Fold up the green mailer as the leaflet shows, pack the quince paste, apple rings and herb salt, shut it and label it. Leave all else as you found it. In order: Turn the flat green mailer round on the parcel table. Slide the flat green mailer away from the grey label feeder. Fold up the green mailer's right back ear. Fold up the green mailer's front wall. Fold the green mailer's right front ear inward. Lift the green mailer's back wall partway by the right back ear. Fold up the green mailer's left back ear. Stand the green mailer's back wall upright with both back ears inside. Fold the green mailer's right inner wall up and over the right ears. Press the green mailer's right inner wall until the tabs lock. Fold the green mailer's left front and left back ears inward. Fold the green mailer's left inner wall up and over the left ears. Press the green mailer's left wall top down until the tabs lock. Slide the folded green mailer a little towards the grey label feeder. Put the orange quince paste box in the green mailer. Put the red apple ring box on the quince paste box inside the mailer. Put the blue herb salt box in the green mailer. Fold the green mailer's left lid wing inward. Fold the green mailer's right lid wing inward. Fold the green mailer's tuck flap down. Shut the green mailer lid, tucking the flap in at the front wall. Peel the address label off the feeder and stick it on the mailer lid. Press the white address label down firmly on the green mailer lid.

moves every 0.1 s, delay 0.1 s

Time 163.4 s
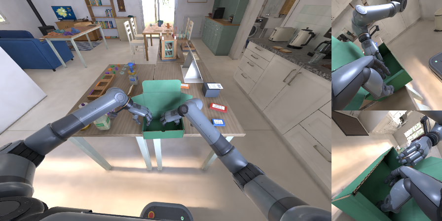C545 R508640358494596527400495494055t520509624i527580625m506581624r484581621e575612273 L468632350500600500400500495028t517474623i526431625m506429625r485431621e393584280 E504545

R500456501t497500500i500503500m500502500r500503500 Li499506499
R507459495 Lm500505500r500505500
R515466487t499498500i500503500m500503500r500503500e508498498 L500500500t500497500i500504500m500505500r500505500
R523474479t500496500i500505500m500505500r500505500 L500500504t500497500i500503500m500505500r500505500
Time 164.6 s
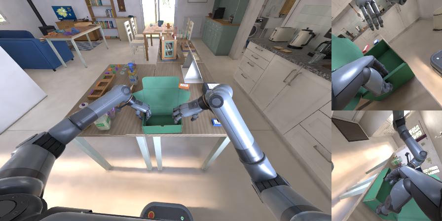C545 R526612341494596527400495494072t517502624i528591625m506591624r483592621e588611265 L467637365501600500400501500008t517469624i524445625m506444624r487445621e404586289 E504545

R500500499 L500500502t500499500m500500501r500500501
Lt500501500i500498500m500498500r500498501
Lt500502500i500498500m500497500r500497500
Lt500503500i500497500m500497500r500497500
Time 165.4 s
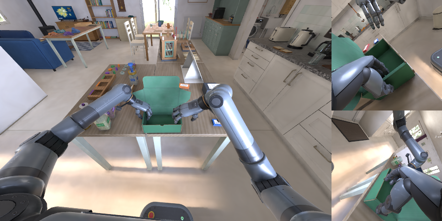C545 R526612341494596527400495494072t517502624i528591625m506591624r483592621e588611266 L467637366500600500400500500028t517476624i525432625m506432624r486435621e404586290 E504545

Lm500499500
Lr500497500
L500498500t500501500i500498500m500499500r500498500
L500485500t500502500i500497500m500498500r500498500e496491503
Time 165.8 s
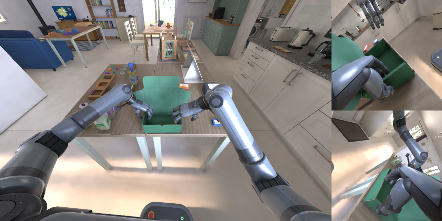C545 R526612341494596527400495494072t517502624i528591625m506591624r483592621e588611266 L467637366500600500400500500030t517477623i526430625m506430625r485430621e404586290 E504545

L499469499i500498500
L492466494t500506500i500495500m500494500r500495500
L484470488t500502500i500498500m500498500r500498500
L478475483t500506500i501494500m500494500r499494500
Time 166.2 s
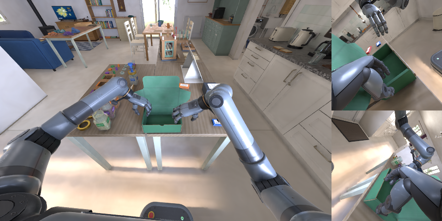C545 R525612341494596527400495494072t517502624i528591625m506591624r483592621e588611266 L463623363500600501400500500039t517481623i526426625m506425625r485426621e398580288 E504545

L476478482t500507500i501494500m500494500r499493500
L483487487t500506500m500494500
L494495495
hold
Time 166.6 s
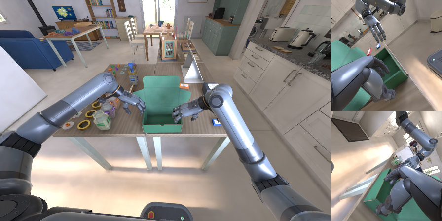C545 R526612341494596527400495494072t517502624i528591625m506591624r483592621e588611266 L457617358500600501400500500051t517487623i527420625m506420625r484419621e393577284 E504545

Li500499500
hold
hold
L499499499
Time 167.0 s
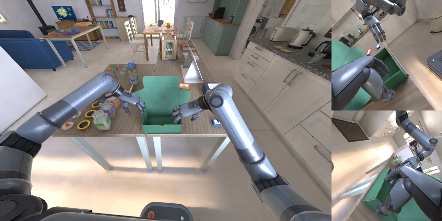C545 R526612341494596527400495494072t517502624i528591625m506591624r483592621e588611266 L457617358500600500400500500052t517487623i527419625m506419625r484419621e393577283 E504545

R501499499 L499499498
R501499498 L499499497
hold
hold
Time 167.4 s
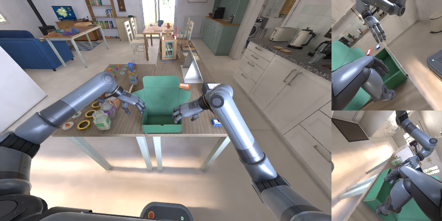C545 R526612341494596527400495494072t517502624i528591625m506591624r483592621e588611266 L456617357500600500400500500052t517487623i527419625m506419625r484419621e392577283 E504545

hold
R500499500 L500499501
R500495500e498496500 L500495500e500494501
R500488500e498489500 L500488500e500487501
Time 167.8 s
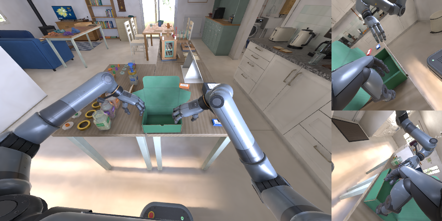C545 R526612340494596527400495494072t517502624i528591625m506591624r483592621e588611265 L456617358500600500400500500052t517487623i527419625m506419625r484419621e392577283 E504545

R500480500e500481501 L500480500e500481501
R500475499e500478502 L500475499e500478501
R500475500e500478502 L500475499e500477501
R500479500e500479500 L500479500e500479501
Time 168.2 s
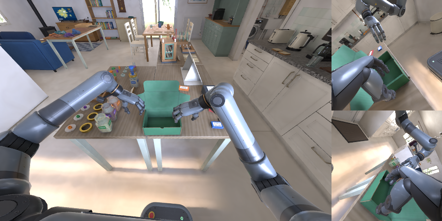C545 R526610341494596527400495494072t517502624i528591625m506591624r483592621e588611267 L456615357500600500400500500052t517487623i527419625m506419625r484419621e392576283 E504545

R500480500e500479500 L500479500e501479501
R500482500e500480498 L500482500e501480500
R500488499e500484497 L500488500e501484500
hold
